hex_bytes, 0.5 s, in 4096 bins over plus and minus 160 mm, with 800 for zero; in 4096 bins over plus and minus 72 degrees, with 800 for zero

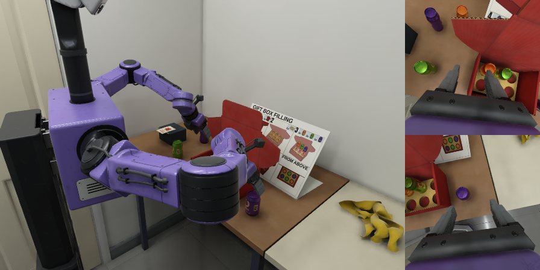R 161 532 739, 42 85 31, 61 -1 -80, 78. L 5 519 1102, 37 84 40, 73 0 -69, 58. Base. Camera 1565, 0 43 90, 100 -1 0

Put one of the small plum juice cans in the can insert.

7F46D0A558027FC7F62B580080080080080080061B800800800
